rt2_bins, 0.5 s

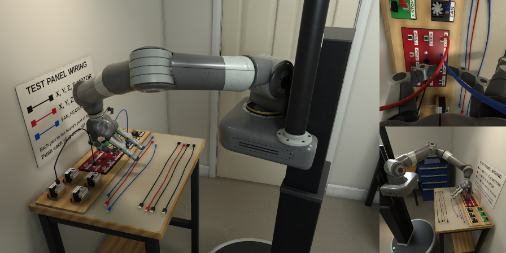R 620 152 63, 1 -23 -97, -97 -22 4, 12, tips 0 -18 158, 30 124 157, 0 16 160, -30 125 157. Base. Camera -155 898 694, 43 -78 -45, -88 -48 -1

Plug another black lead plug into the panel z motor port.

0 75 133 189 143 133 127 235 128 128 128 128 128 128 128 128 128 128 128 128 128 128 128
